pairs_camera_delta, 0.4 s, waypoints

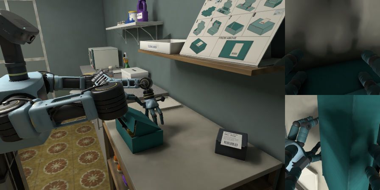R -54 78 902, 59 65 49, -70 71 -10, 97, tips 19 -56 131, 19 57 131, -19 57 131, -19 -56 131. L 70 150 984, 23 97 3, 35 -6 -93, 80, tips 18 48 131, 19 -48 131, -19 -48 131, -19 48 131. Base. Camera 1403, -4 -94 -33

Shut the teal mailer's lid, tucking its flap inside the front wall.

R: position x=-3 y=+20 z=+5 rotation rx=-1.3 ry=-2.0 rz=+2.9 grip=-5 thumb thumb_x=+0 thumb_y=+0 thumb_z=+0 index index_x=+0 index_y=-4 index_z=+1 middle middle_x=+0 middle_y=-4 middle_z=+1 ring ring_x=+0 ring_y=+0 ring_z=+0 | L: position x=+0 y=+1 z=+0 rotation rx=+0.0 ry=-0.1 rz=-0.1 grip=+1 thumb thumb_x=+0 thumb_y=+0 thumb_z=+0 index index_x=+0 index_y=+0 index_z=+0 middle middle_x=+0 middle_y=-1 middle_z=+0 ring ring_x=+0 ring_y=+0 ring_z=+0 | base forward=+0 left=+0 turn_left=+0.0
